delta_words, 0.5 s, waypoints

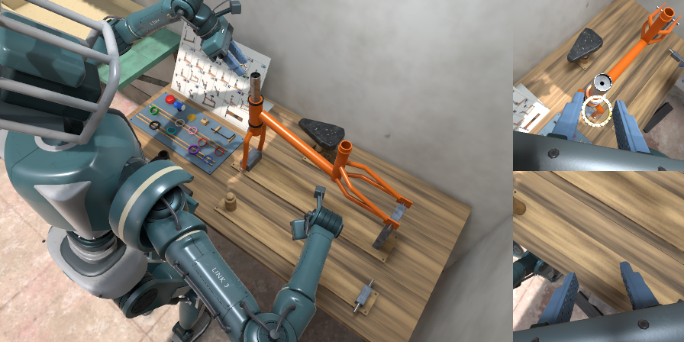R 140 907 436, -5 93 36, 99 0 14, 54. L -41 644 797, 58 81 -7, -12 0 -99, 38. Base. Camera 1106, 0 82 57, 100 0 0

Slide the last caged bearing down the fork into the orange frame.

R right 0 L right 40 down 5 near 8 tipaway 0 close 6 B500500500
